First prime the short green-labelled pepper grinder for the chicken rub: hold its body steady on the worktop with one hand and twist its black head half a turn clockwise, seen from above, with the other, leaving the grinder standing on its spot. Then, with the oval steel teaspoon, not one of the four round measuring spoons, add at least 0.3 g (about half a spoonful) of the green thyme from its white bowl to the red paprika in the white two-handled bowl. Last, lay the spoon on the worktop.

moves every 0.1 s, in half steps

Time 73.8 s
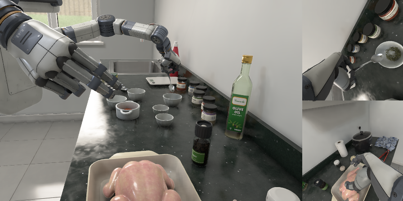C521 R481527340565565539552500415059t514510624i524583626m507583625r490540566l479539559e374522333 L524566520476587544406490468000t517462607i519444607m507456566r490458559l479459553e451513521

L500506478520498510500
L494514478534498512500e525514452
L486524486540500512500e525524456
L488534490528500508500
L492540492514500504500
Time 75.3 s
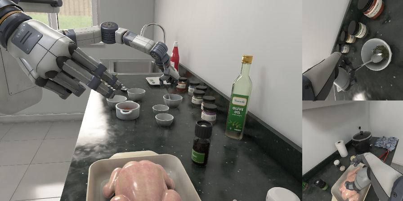C521 R481527340565565539552500415059t514510624i524583626m507583625r490540566l479539559e374522333 L523583514474588540406487467000t517462607i519444607m507456566r490458559l479459553e454521519

L502504500490500496500
L500496504492500498500
L502486510500500502500
L506478512510500502500
L504484508
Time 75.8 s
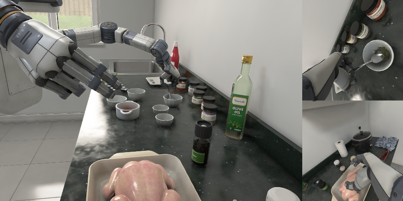C521 R481527340565565539552500415059t514510624i524583626m507583625r490540566l479539559e374522333 L524580516474589538406487468000t517462607i519444607m507456566r490458559l479459553e453520521

hold
hold
hold
hold
hold
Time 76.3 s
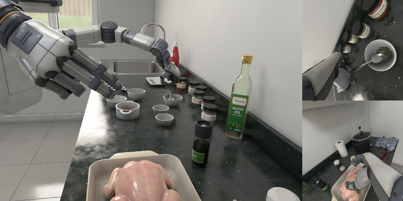C521 R481527340565565539552500415059t514510624i524583626m507583625r490540566l479539559e374522333 L524580516474588540406488467000t517462607i519444607m507456566r490458559l479459553e453520520

L504492492512500504500
L506488486520500506500
L506496488514500504500
L504506498
L504510502
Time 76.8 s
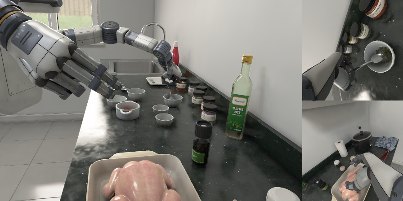C521 R481527340565565539552500415059t514510624i524583626m507583625r490540566l479539559e374522333 L525579515472583548407488466000t517462607i519444607m507456566r490458559l479459553e456520515

L502508500
hold
hold
hold
hold
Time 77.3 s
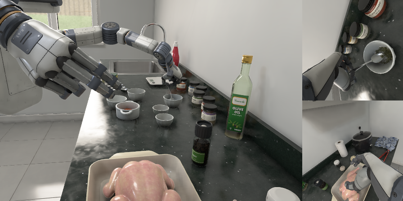C521 R481527340565565539552500415059t514510624i524583626m507583625r490540566l479539559e374522333 L525580515472583548407488466000t517462607i519444607m507456566r490458559l479459553e456521514

hold
hold
hold
hold
hold
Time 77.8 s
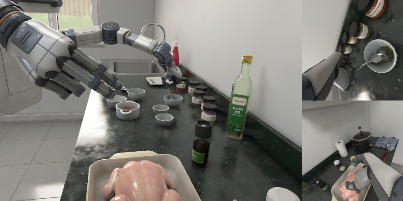C521 R481527340565565539552500415059t514510624i524583626m507583625r490540566l479539559e374522333 L525580515472583548407488466000t517462607i519444607m507456566r490458559l479459553e456521514

hold
hold
hold
hold
hold
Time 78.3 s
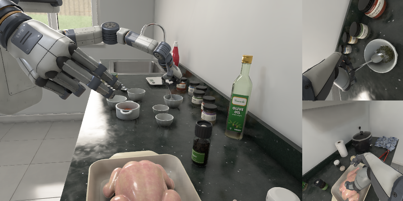C521 R481527340565565539552500415059t514510624i524583626m507583625r490540566l479539559e374522333 L525580515472583548407488466000t517462607i519444607m507456566r490458559l479459553e456521514

hold
hold
L500502498
L502504492494500498500
L504508486488500496500
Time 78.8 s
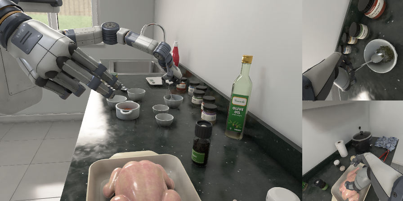C521 R481527340565565539552500415059t514510624i524583626m507583625r490540566l479539559e374522333 L525580514473584546407488466000t517462607i519444607m507456566r490458559l479459553e456521515

L504514486482500496500
L504518486480500496500
L504514490484500496500
L502508494488500496500
L500502498492500498500
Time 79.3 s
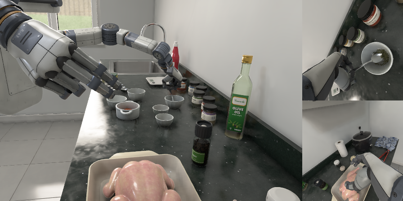C521 R481527340565565539552500415059t514510624i524583626m507583625r490540566l479539559e374522333 L526584510476591533406486468000t517462607i519444607m507456566r490458559l479459553e455522518

L498496504494500498500
L498486508502500500500
L498478510510500502500
L498484506
hold
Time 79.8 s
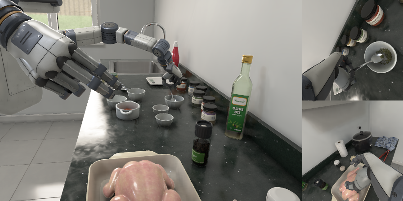C521 R481527340565565539552500415059t514510624i524583626m507583625r490540566l479539559e374522333 L526581512476590535406487468000t517462607i519444607m507456566r490458559l479459553e455521518

hold
hold
hold
hold
L504496496508500502500
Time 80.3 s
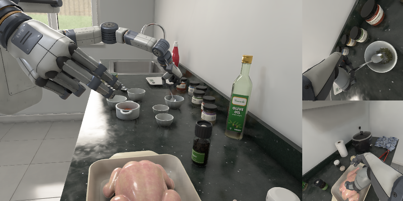C521 R481527340565565539552500415059t514510624i524583626m507583625r490540566l479539559e374522333 L525581512475590535406487468000t517462607i519444607m507456566r490458559l479459553e454521518

L506496494516500504500
L506498490518500506500
L504500488516500506500
L504506490504500500500
L504512494490500496500
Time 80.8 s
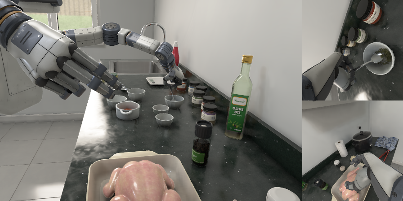C521 R481527340565565539552500415059t514510624i524583626m507583625r490540566l479539559e374522333 L527580510472585545407488466000t517462607i519444607m507456566r490458559l479459553e458522511

L502512498480500494500
L502512498478500494500
L502510498478500494500
L500510498478500494500
L500508500478500494500
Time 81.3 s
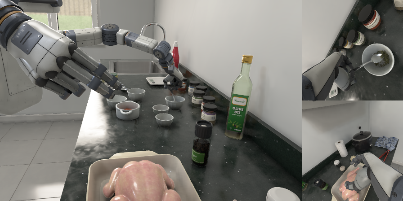C521 R481527340565565539552500415059t514510624i524583626m507583625r490540566l479539559e374522333 L527584509477593528406486469000t517462607i519444607m507456566r490458559l479459553e455523518

L500508500478500494500
L500506502478500494500
L498506504480500496500
L496502512486500496500
L494498514492500498500
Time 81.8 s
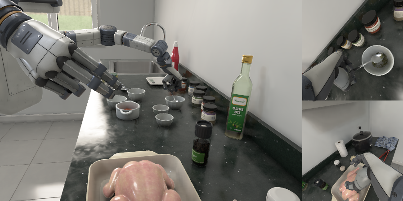C521 R481527340565565539552500415059t514510624i524583626m507583625r490540566l479539559e374522333 L527585509481598510405485472000t517462607i519444607m507456566r490458559l479459553e451524525

L496498510496500498500
L498500504498500500500
L500500500
hold
hold
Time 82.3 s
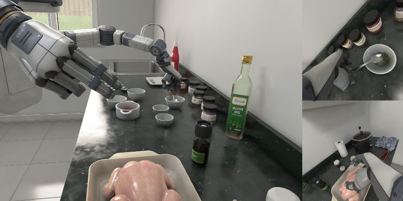C521 R481527340565565539552500415059t514510624i524583626m507583625r490540566l479539559e374522333 L527585510482598508405485472000t517462607i519444607m507456566r490458559l479459553e450524527

hold
hold
L502490498516500504500
L504480498530500508500
L506478496534500508500
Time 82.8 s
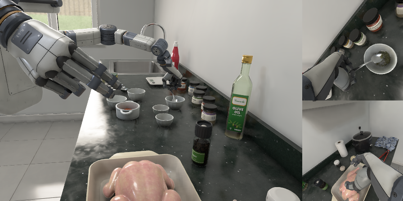C521 R481527340565565539552500415059t514510624i524583626m507583625r490540566l479539559e374522333 L527583510479596519406485470000t517462607i519444607m507456566r490458559l479459553e452523523

L504482496534500508500
L502486494530500508500
L502490492526500508500
L502498490518500506500
L502504490508500502500
